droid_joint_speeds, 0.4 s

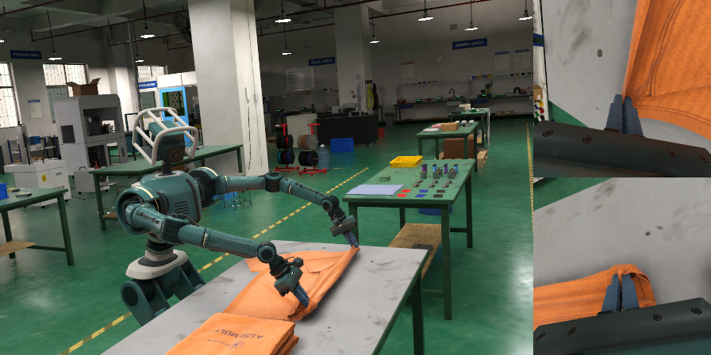R joints 87 29 -109 57 -86 38 28, 703 -210 851, 52 19 -83, 9 -98 -17, 4. L joints 88 42 -109 55 93 -45 105, 673 392 845, 46 1 -89, -89 0 -46, 3. Torso joints 359. Base. Camera 1319 -1560 1512, -46 87 -16, 89 46 -9

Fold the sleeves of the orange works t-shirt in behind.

[-0.13, -0.13, -0.02, -0.23, -0.08, -0.18, -0.01, 0.98, -0.13, -0.09, -0.01, -0.17, 0.03, 0.21, -0.06, 0.96, 0.004, 0.000, 0.000, 0.000]
